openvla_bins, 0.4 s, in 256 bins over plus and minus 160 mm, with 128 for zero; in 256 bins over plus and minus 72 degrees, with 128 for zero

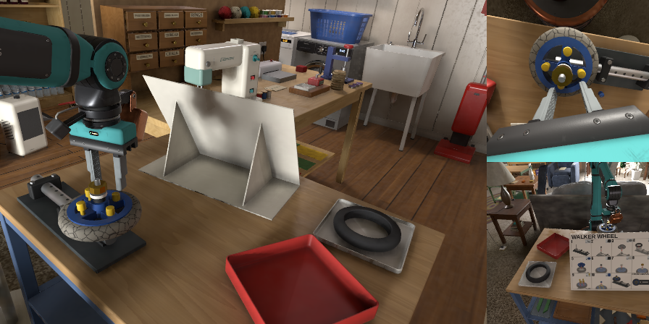R -261 35 670, -7 89 45, -96 -19 22, 44. Camera 488, 7 -89 -45

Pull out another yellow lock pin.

132 145 134 126 148 139 102
